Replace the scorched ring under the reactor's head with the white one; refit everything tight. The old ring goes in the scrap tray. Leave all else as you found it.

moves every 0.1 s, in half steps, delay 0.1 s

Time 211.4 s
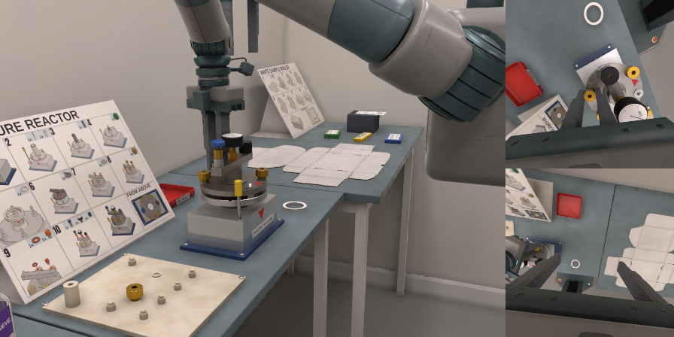C516 R494516565500600500542500591128e564466610 L481573506502600498575498434024e481467431

hold
hold
hold
L503498500500550497510
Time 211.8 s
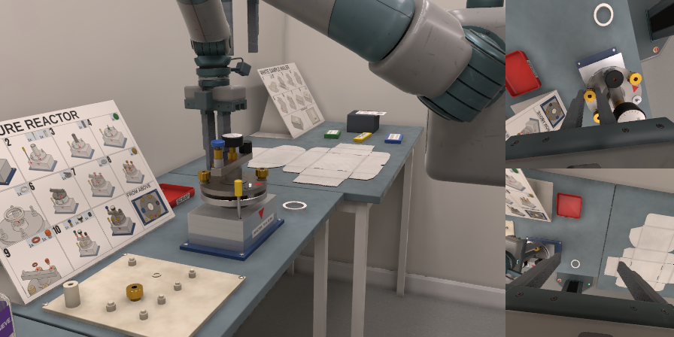C516 R494516565500600500542500591128e564466610 L481573506501600498580498440024e482466431

L503498500500600497505
L503498500501638496500e477544488
L501498498501648496500
L501498498502648497500
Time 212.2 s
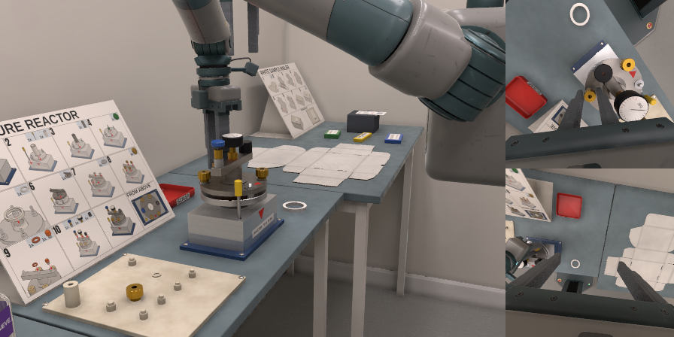C516 R494516565500600500542500591128e564466610 L481573506502600497546497411029e479470430

L503498500503646495500
L503498500503646495500e484540488
L501498498503646495500
L501498498502644497500
